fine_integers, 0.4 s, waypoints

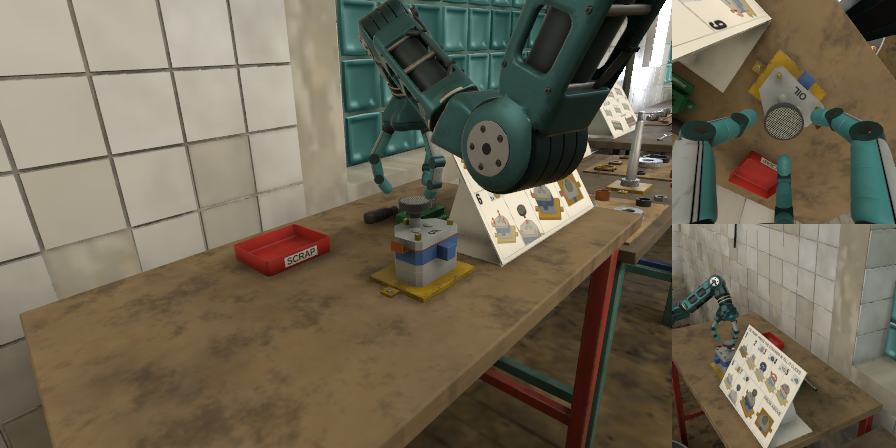R 457 -145 167, 0 0 -100, -23 97 0, 72, tips 0 -44 153, 38 22 153, -38 22 153. Base. Camera 4 360 346, 76 -56 -34, -61 -79 -8
45671,-14463,16676,3667,-31180,-23,7157,0,-4390,15258,3826,2209,15262,-3826,2209,15263,0,0,0

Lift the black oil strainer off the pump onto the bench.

45577,-14530,13930,3643,-31182,-14,7203,0,-4381,15192,3876,2191,15267,-3876,2191,15267,0,0,0
